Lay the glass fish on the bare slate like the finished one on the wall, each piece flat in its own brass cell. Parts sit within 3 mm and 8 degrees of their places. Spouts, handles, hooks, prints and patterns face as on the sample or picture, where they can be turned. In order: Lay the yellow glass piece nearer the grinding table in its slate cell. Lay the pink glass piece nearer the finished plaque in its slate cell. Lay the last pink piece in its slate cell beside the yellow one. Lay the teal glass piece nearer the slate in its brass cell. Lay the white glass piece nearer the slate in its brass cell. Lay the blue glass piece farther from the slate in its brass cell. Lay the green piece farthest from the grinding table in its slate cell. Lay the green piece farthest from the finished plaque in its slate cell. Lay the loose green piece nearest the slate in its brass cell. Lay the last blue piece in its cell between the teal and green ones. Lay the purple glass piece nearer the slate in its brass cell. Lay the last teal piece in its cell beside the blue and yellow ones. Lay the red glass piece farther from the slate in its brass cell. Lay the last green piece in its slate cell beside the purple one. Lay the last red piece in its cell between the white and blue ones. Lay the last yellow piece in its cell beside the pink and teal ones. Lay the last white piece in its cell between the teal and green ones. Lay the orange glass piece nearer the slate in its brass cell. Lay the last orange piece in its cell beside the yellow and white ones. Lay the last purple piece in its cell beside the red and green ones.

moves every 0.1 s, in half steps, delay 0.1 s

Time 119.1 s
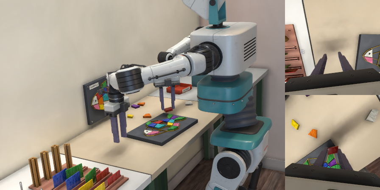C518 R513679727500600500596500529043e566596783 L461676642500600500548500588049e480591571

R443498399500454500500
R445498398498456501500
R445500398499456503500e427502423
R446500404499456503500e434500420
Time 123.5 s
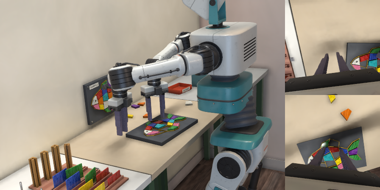C518 R505680711500600500593500537060e553597772 L462677667496600502548500588034e470594595

R565502603502570499500 L508504616504500507500
R566502605501570497500 L507502614504500507500
R566502605499572498500 L506504613504500507500e500504602
R565500603499572498500 L509504613504500507500e508504604
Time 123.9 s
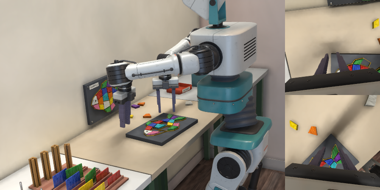C518 R521680737499600500597501477060e575596788 L464678695491599504548501588034e469596618

R565500603501570497500 L509502613504500507500e516506602
R564500604501570497500 L507504614506500506500e524508604
R564500604502570499500 L507504614506502506500
R564500604500570500500 L507504614504502507500
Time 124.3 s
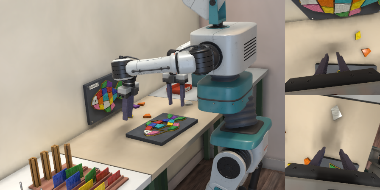C518 R533680757500600500577500436060e600595794 L466678716487599506548501588034e474597641

R563500600500566500500 L506502608504500507500
R557500592502562499500 L505502599504500507500
R546502575502552499500 L503504584
R536506558500540500500 L501508564505500504500
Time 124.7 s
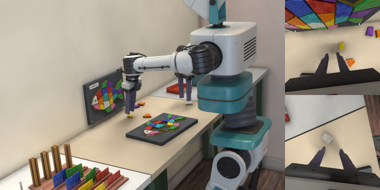C518 R547680779500600500533500406060e619594794 L468679741483598508548501588034e486599662

R524510541500526500500 L500510544
R515514526502516499500 L499514526
R508518514502508499500 L499518514
R503520505502504499500 L497520506501500502500
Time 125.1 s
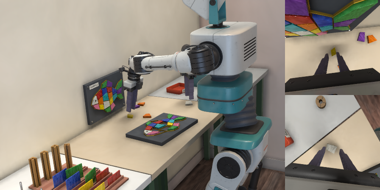C518 R551682785500600500520500402060e623594793 L468682748482598509548500588034e493602669

R501516502 L498516504
R500510500500500500500 L500510500
R500506500 L500506500
R500504500
